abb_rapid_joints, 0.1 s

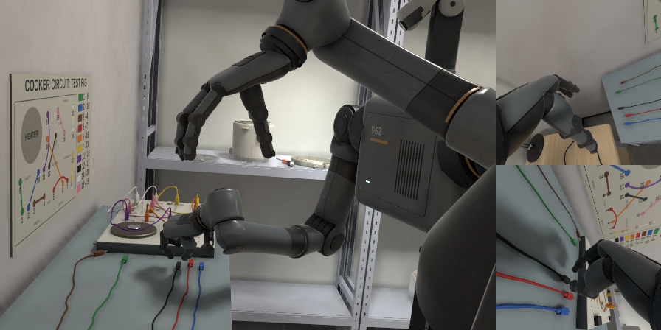R joints 2 11 -22 107 -45 -99 40, 478 -310 39, -19 -51 -84, 81 -57 16, 7, tips 17 30 123, 25 63 125, 6 44 75, -13 40 67. L joints 63 71 -31 124 71 -97 60, 547 184 372, 0 0 -100, -100 0 0, 96, tips 17 13 122, 29 -106 123, 6 -107 125, -18 -107 121. Torso joints 689. Base. Camera 769 811 468, -37 -91 -17, -93 36 8
T_ROB_R: MoveAbsJ [2.4,10.7,-21.8,106.7,-45.0,-99.3,39.6], vmax, fine, tool0;
T_ROB_R: g_MoveTo 6.9;
T_ROB_R: Set_thumb [16.7,30.1,123.5];
T_ROB_R: Set_index [24.9,63.0,125.4];
T_ROB_R: Set_middle [5.6,44.0,74.8];
T_ROB_R: Set_ring [-13.1,40.4,66.8];
T_ROB_L: MoveAbsJ [63.4,70.6,-30.9,124.4,71.1,-97.0,60.2], vmax, fine, tool0;
T_ROB_L: g_MoveTo 96.0;
T_ROB_L: Set_thumb [16.9,12.7,121.9];
T_ROB_L: Set_index [29.1,-106.0,123.5];
T_ROB_L: Set_middle [5.6,-106.9,124.6];
T_ROB_L: Set_ring [-18.0,-107.0,121.0];
Set_torso [689.5];
Set_base [0.0,0.0,0.0];

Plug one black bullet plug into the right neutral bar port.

T_ROB_R: MoveAbsJ [2.0,10.8,-21.9,106.2,-45.0,-98.6,40.2], vmax, fine, tool0;
T_ROB_R: Set_thumb [17.5,29.7,123.5];
T_ROB_R: Set_index [25.0,63.0,125.5];
T_ROB_R: Set_middle [5.6,44.0,74.9];
T_ROB_R: Set_ring [-13.3,39.9,66.2];
Set_base [0.1,0.0,0.0];
